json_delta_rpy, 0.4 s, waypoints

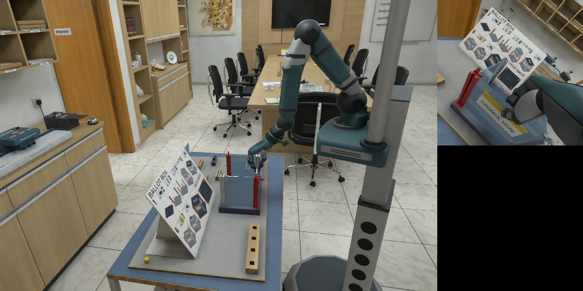R 368 249 179, -1 9 -100, 87 50 3, 0, tips 15 38 124, 21 54 126, 4 53 126. Base. Camera -136 1274 807, 52 -75 -41, -83 -55 -4

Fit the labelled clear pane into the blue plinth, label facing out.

{"arm": {"position": {"x": 0.0, "y": -0.6, "z": -0.9}, "rotation": {"roll": -0.1, "pitch": 0.1, "yaw": 0.0}, "grip": 0.31, "thumb": {"thumb_x": -0.1, "thumb_y": -13.6, "thumb_z": -0.1}, "index": {"index_x": -0.1, "index_y": 16.5, "index_z": -1.1}, "middle": {"middle_x": 0.1, "middle_y": 16.2, "middle_z": -0.2}}, "base": {"forward": 0.2, "left": 0.0, "turn_left": 0.0}}
